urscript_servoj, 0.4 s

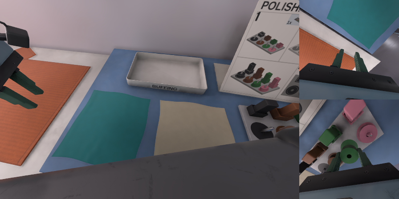R joints 104 128 -69 130 103 -88 51, 215 -540 64, 0 0 -100, -74 -68 -1, 50. L joints 133 60 -75 124 108 -107 -20, 402 266 139, 0 0 -100, -100 -5 0, 34. Torso joints 327. Base. Camera 209 -10 364, 54 -7 -84, -14 -99 0
servoj([1.8200, 2.2394, -1.2022, 2.2683, 1.7983, -1.5310, 0.8866]) # right
rq_move(139) # right
servoj([2.3189, 1.0435, -1.3112, 2.1690, 1.8913, -1.8604, -0.3409]) # left
rq_move(177) # left
set_torso([0.327])
set_base([0.000, 0.000, 0.0000])

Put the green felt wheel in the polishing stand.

servoj([1.8006, 2.2359, -1.3109, 2.2873, 1.7244, -1.4269, 0.8932]) # right
rq_move(162) # right
set_base([0.000, 0.000, -0.0002])
